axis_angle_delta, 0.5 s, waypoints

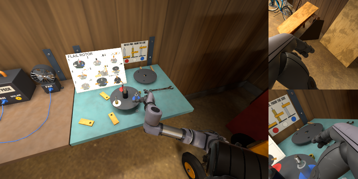R 432 -511 118, 83 -19 -52, -20 -98 4, 96, tips 15 -10 124, 26 103 125, 5 103 126, -14 87 124, -33 73 109. L 538 459 343, 71 41 -57, 50 -87 0, 96, tips 15 12 123, 26 -105 124, 5 -106 125, -16 -106 122, -40 -102 103. Base. Head -58 45. Camera 203 -69 675, 37 -60 -71, -85 -53 0

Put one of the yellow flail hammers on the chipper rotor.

right position: 0.2 0.3 2.3; rotation: 0.02 0.88 0.48 2.1; gripper: 9.1; thumb: 0.0 0.4 0.0; index: -0.1 -0.8 0.0; middle: 0.0 -0.3 -0.1; ring: -0.1 1.0 -0.3; little: -0.4 1.8 -0.1
left thumb: 0.0 0.0 0.0
base: 0.0 0.0 0.0
